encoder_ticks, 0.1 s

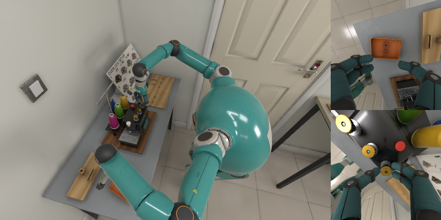R joints 128 46 -81 94 104 -89 107, 500 -20 186, 1 0 -100, 85 -52 1, 26, tips 0 -22 146, 12 21 146, -12 21 147. L joints 83 111 -52 112 -73 86 15, 422 433 171, 1 1 -100, 98 -21 1, 50, tips 0 34 131, 12 -33 132, -12 -33 132. Torso joints 369. Base. Camera 179 618 918, 17 -64 -75, -95 -30 4
3504,2568,1131,3113,3235,1034,3264,26,0,-22,146,12,21,146,-12,21,147,2990,3313,1456,3327,1214,3023,2215,50,0,34,131,12,-33,132,-12,-33,132,369,0,0,2048

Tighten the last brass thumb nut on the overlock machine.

3480,2564,1164,3113,3217,1011,2962,27,0,-23,146,12,21,146,-12,22,147,2990,3313,1456,3327,1214,3023,2215,49,0,34,131,12,-33,131,-12,-32,131,369,0,0,2048
